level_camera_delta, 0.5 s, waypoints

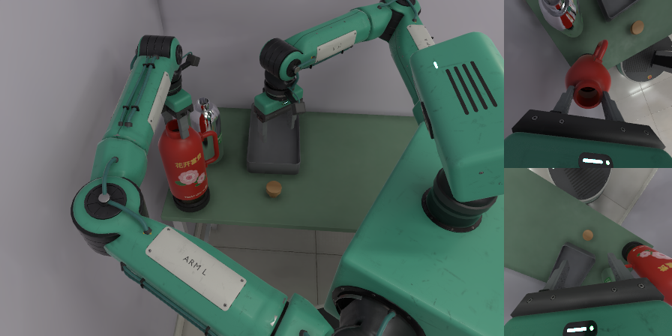R 59 681 696, 0 100 -1, -83 0 -56, 76. L -191 657 684, 0 100 0, 70 0 -71, 53. Base. Camera 957, -1 77 64, 100 1 0

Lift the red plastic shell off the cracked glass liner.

R500500500 L501387500500500500487 B500500500
